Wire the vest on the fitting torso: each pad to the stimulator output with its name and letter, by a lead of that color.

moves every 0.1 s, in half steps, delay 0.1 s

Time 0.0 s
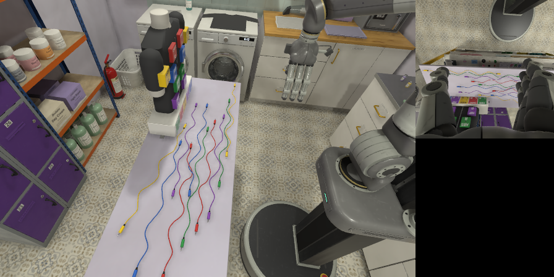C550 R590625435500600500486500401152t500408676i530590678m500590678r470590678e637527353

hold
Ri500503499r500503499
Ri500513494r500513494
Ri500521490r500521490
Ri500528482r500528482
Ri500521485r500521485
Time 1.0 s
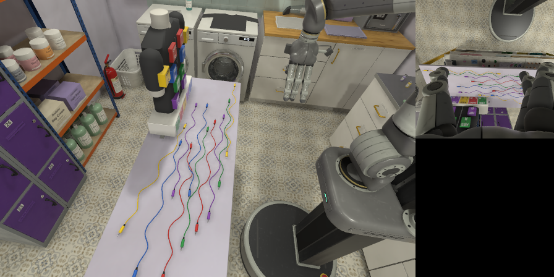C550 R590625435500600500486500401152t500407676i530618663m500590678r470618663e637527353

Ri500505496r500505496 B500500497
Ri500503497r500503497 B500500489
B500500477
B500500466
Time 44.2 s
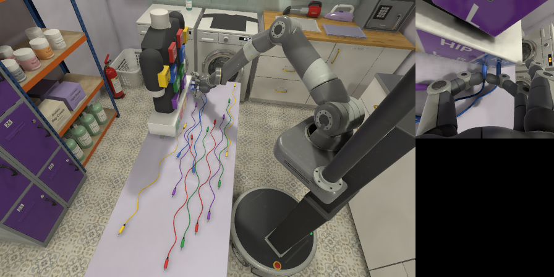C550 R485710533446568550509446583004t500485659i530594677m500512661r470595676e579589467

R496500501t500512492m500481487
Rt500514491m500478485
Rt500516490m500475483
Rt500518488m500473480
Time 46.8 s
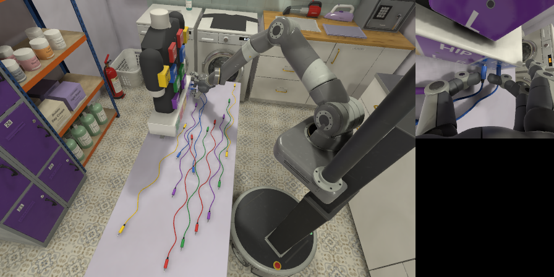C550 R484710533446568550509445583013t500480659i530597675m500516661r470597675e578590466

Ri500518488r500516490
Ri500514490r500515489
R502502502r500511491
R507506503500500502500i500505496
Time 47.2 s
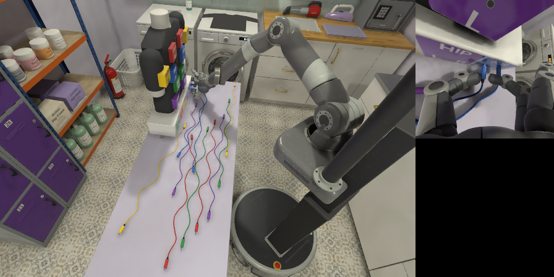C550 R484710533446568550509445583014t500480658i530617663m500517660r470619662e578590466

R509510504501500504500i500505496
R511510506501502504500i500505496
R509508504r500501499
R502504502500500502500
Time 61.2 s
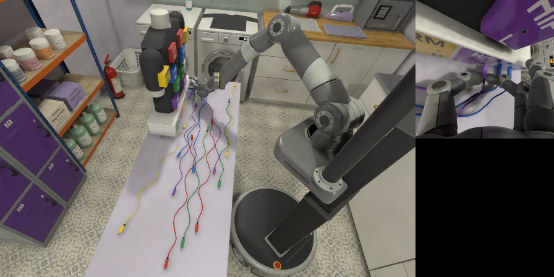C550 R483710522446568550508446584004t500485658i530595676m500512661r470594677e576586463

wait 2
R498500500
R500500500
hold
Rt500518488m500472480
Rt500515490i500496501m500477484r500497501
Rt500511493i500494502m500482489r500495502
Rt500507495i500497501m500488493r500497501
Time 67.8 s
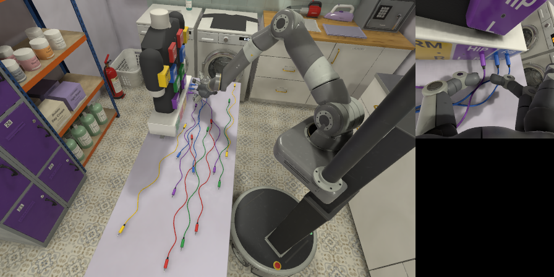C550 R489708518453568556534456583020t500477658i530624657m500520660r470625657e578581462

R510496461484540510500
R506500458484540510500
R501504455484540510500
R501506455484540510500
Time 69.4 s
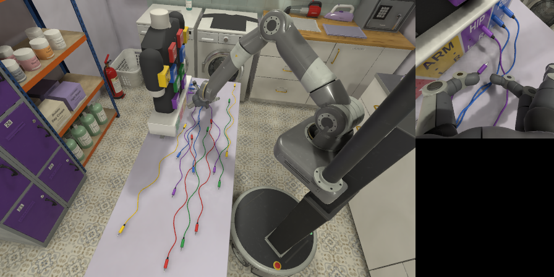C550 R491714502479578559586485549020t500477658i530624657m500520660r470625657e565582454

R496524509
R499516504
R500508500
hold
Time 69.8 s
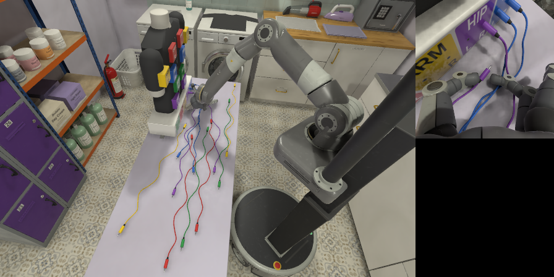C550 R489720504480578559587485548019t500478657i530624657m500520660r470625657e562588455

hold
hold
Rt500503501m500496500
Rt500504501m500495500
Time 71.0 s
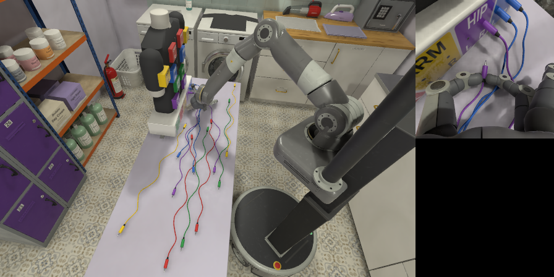C550 R489721504480578559587485548005t500483657i530623658m500512659r470624658e562588455

Rt500504499i500495504m500494498r500495504
Rt500504498i500493506m500493497r500495504
Rt500505498i500492506m500492496r500492506
Ri500494504m500491496r500492506
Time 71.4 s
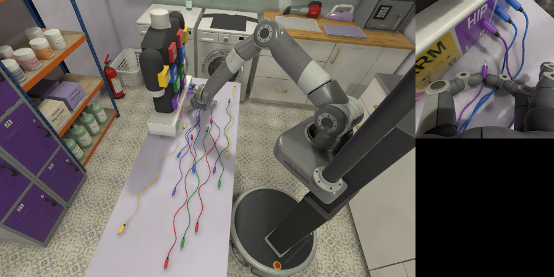C550 R489720504480578559587485548005t500484657i530617664m500512660r470618662e562588455

Rt500506497i500499500m500490495
Ri500499500r500495503
R498500500t500507497i500498501m500489494
R498490500t500508496m500488493
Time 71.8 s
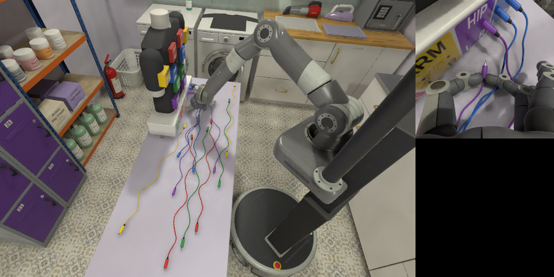C550 R489720504481578559587485548004t500483658i530612666m500511660r470614666e562588455

R498476500m500487493r500496503
R500460500t500509495i500498501m500486492r500497502
R502454500i500496503r500495503
R500468502i500493504r500493504
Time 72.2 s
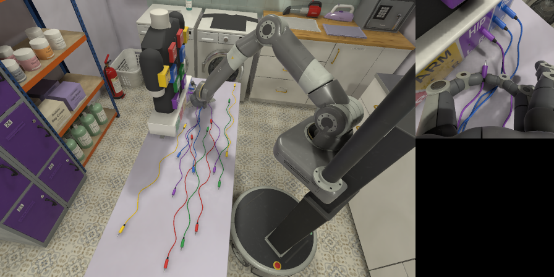C550 R489714504480578559586485548004t500484658i530609668m500511660r470610668e563584454

Ri500492505r500492505
Ri500492505r500492505
Ri500492504r500492504
R504498499502498500500
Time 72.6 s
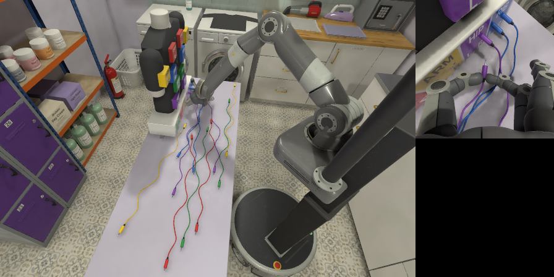C550 R489712504480578559587485548004t500484658i530601674m500511660r470601674e564581453

R510488498504486497500
R518480498507472492500i500498501r500497501e530478508
R522484499511462492500t500510495m500485491
R521492504511458492500t500511493m500482489
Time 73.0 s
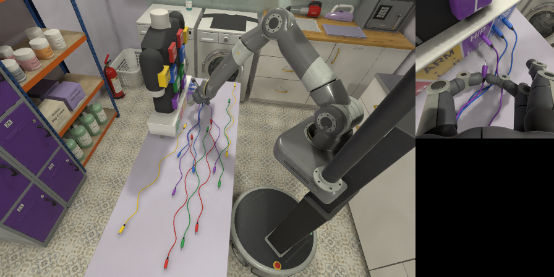C550 R491709504475576559578480559004t500484658i530596676m500511660r470595676e568578454

R518496507510458490500t500513492m500480487
R513494512512458489500t500514491m500478485
R506496517512456489500t500515491i500501500m500477485r500501500
R498500519510456490500i500502499m500476484r500502499
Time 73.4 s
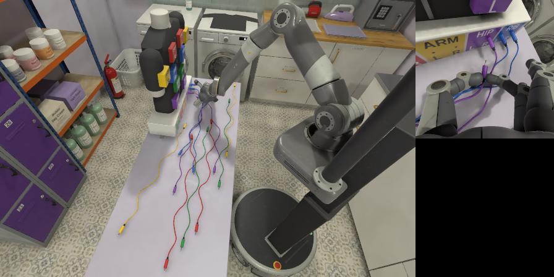C550 R494708506462574556553468579004t500484658i530595676m500511660r470595676e575575457

R489504517510456490500t500516490i500502499r500503499
R484504513511458492500m500475483
R482504512511458492500t500517489m500474482
R480506512511460492500
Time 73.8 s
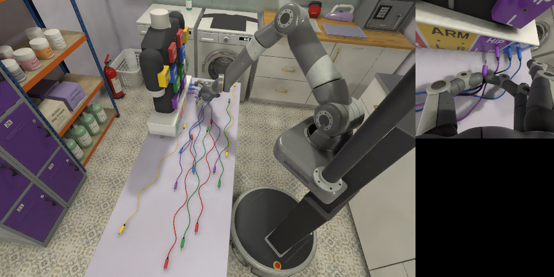C550 R492708509451573547522458588004t500484658i530597675m500511661r470598675e580577460

R475508509507472494500m500473481r500499500
R473508508504484497500t500518488i500499500m500473480
R482504504t500517489i500498501m500474482r500498501
R496502501t500514491i500495502m500479486r500495502
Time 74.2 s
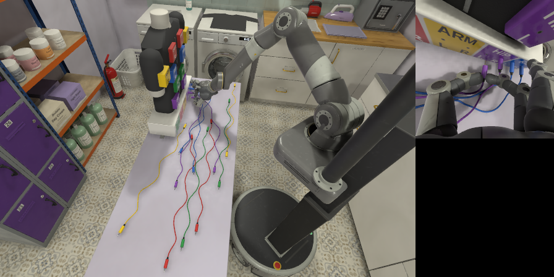C550 R486710511445573541503453588004t500484659i530597675m500511661r470597675e581580463

Rt500510494i500493503m500484490r500493503
Rt500509494i500496502m500486491r500496502
R498500500i500499500m500485491r500499500
R494500501t500510494i500502499r500502499
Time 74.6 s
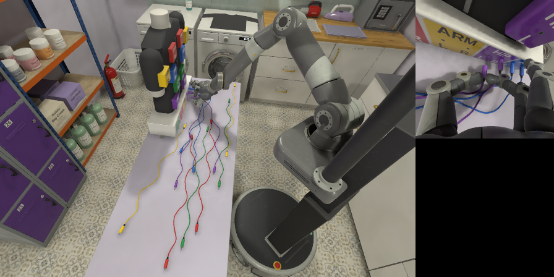C550 R486710511445573541504453588004t500484658i530591678m500511661r470591678e581581463

R490500502500498500500
R492500500
R494500499500498502500
R490498502
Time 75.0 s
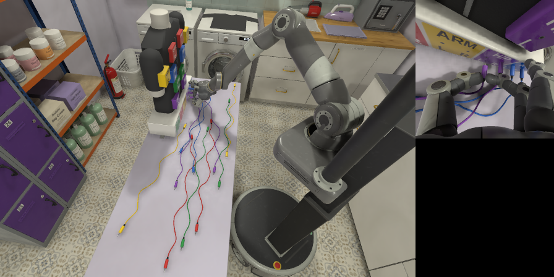C550 R484710511445573540503453588004t500484659i530593677m500511661r470593677e580581463

R488498502
R488498500
R494500499
Ri500502499m500484490r500502500
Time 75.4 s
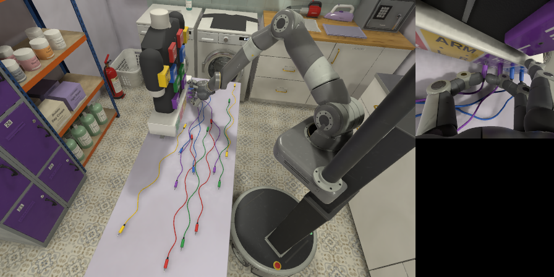C550 R482710511444573540503453588004t500484659i530593677m500511661r470593677e579582463

R496500501t500513492m500481487
Rt500514491m500478485
Rt500516490m500475483
R496500501t500518488m500473480
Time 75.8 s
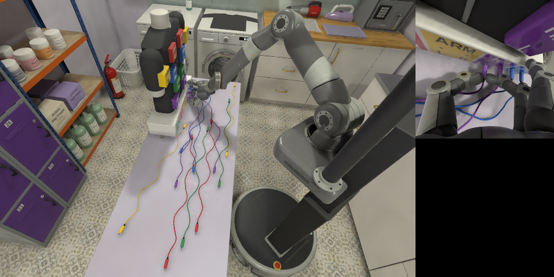C550 R482710511444573540503453588004t500484659i530594676m500511661r470595676e579582463

Rt500520487m500471478
R494500501
R492500502
R490500502
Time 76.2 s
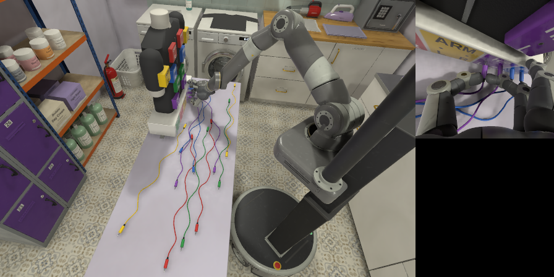C550 R482710511444573540503453588004t500484659i530594676m500511661r470595677e578582463

R488498500
R488498500
R494500501
R496498501
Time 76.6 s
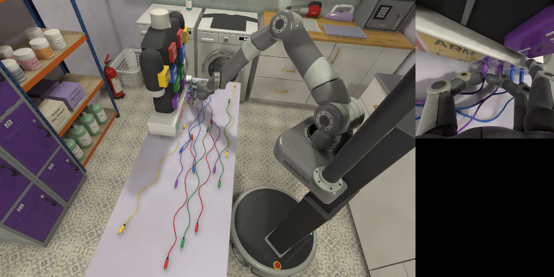C550 R481710511444573540503453588004t500484659i530595676m500511661r470595677e578583462

R500500500
hold
hold
Rt500514491i500499500m500478485
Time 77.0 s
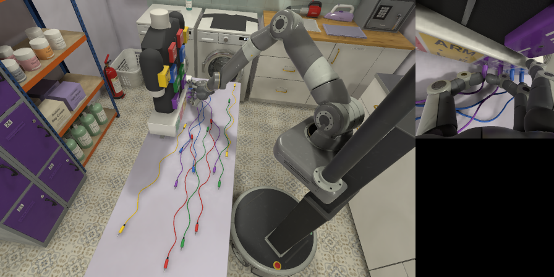C550 R481710511444573540503453588004t500484659i530593676m500511661r470595677e578583463

Rt500505497i500499500m500492496
Rt500499500i500501500m500501500
Rt500498500i500501500m500502500
Rt500496500m500504500
Rt500495500m500505500
Ri500514492m500505500r500514492
Rt500499499i500520489r500517491
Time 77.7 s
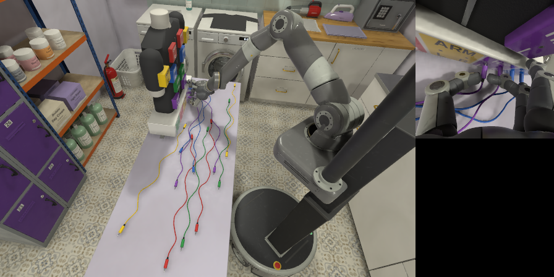C550 R481710511444573540503453588011t500480659i530595676m500515661r470595677e578583463

Ri500522487m500501499r500519489
Ri500517488r500515489
Ri500511491r500508494
R504504501504504501500t500501500i500507494r500505496
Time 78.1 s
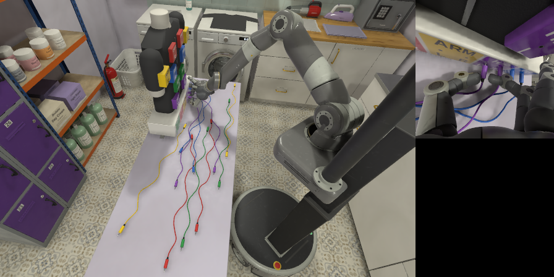C550 R481710511444573540503453588013t500480658i530619662m500517660r470616665e578583463

R507510503511508504500r500505495e504518511
R507514503513510505500i500502498r500505496
R507512505511510506500r500505496
R505506503i500501499r500508493
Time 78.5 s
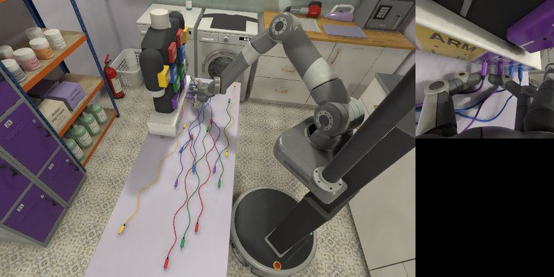C550 R483712512445568549509447584013t500481658i530624658m500517660r470618663e578586464

R502504500502502502500r500505496
R500500500
hold
Rt500504500m500496500
Rt500505500m500495500
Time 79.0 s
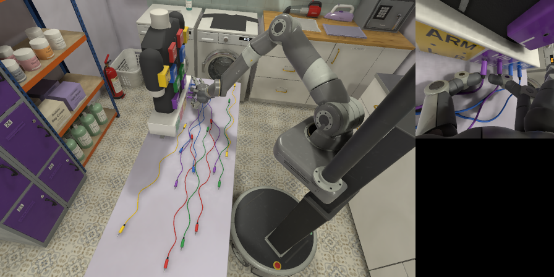C550 R483713513445566551511446583013t500481658i530625657m500517660r470624657e579587465

Rt500505500
Rt500499500m500495500
Rm500495500
Rt500500499m500499500
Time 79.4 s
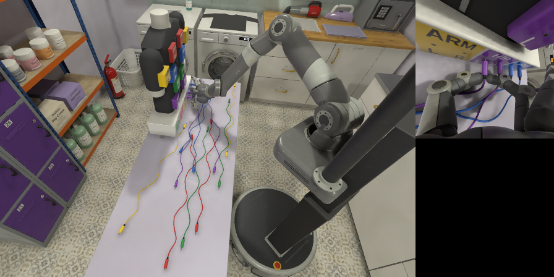C550 R483713513445566551511446583004t500485658i530625657m500512660r470624657e579587465

Rt500507497i500496504m500492495r500497502
Rt500511495i500493506m500487492r500493506
Ri500493506r500493506
R498498500t500509495i500492506r500492506
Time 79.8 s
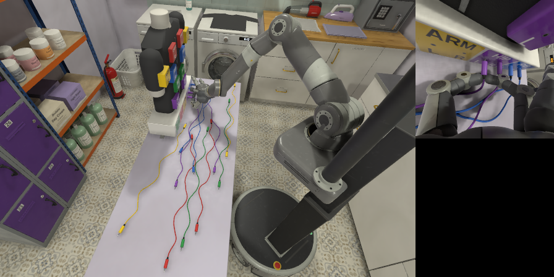C550 R483713513445566551511446583001t500485657i530622659m500509659r470621660e579587465

R496498499t500509495i500492506m500487492r500492506
R489498498i500492506m500486492r500492506
R482498500t500511494i500492505m500483490r500492505
R477500499t500513493i500492505m500481488r500492505
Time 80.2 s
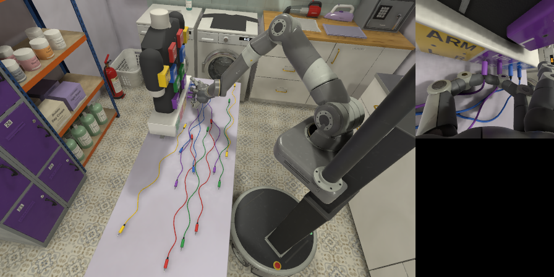C550 R483713513445566551511446583000t500486657i530614665m500509659r470613666e578587465

R473500497t500514492i500492505m500478486r500493504
R469498498t500516491i500492505m500476484r500492504
R469498496t500517490i500492505m500473482r500493504
R472498494i500494503r500494503
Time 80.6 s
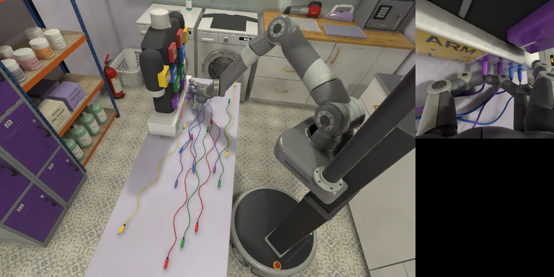C550 R481713513445566551512446583000t500487656i530604672m500509658r470603672e576588464

R476496495r500495502
R489496496
R502494498i500498501r500497501
R504494499
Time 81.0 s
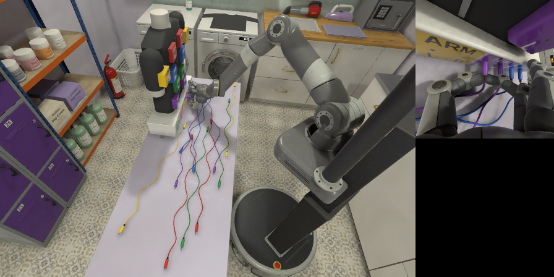C550 R481713513445566551512446583000t500487656i530597675m500509658r470596676e577588465

R504496501
hold
hold
R502498500t500516491i500502499m500475483r500502499
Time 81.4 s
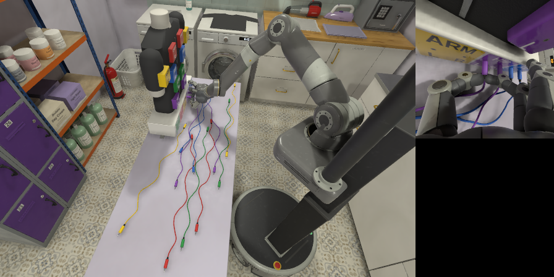C550 R481713513445566551511446583000t500487657i530596676m500509659r470595676e577588465

Rt500507495i500513492m500487491r500514493
Rt500498500i500519489m500502499r500522487
Rt500494501i500524484m500508501r500520487
Rt500494501i500518487m500509501r500516489
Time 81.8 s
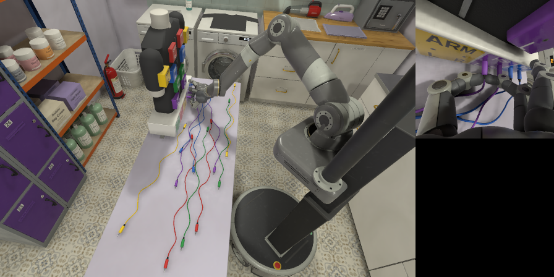C550 R481713513445566551511446583001t500486657i530606671m500510659r470606671e577587465

R502498500t500494501i500511491r500511491
Rt500497500m500503500
Rt500499500m500499500
R505496497500502500500t500501500m500499500r500505496
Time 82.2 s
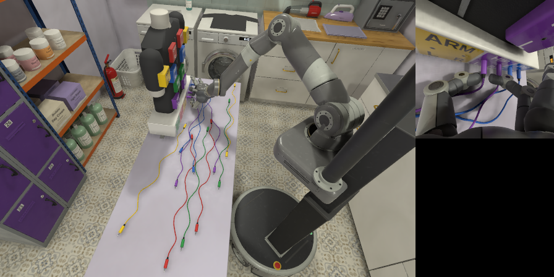C550 R482712513445566551511446583015t500480658i530623658m500518660r470621660e577587465

R515486495500504500500i500501499r500505496
R532470495498512502500
R549458502495526507500r500503497
R562456512494536509500
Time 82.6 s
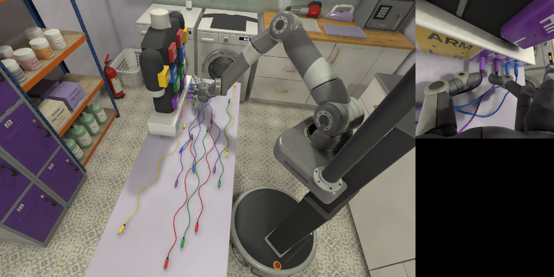C550 R485709512447566553516446583013t500480658i530624657m500517660r470623658e579583463

R570460524492540510500
R572468534492544510500e522466489
R572478540492544510500e519476492
R570488543492544510500e513484495
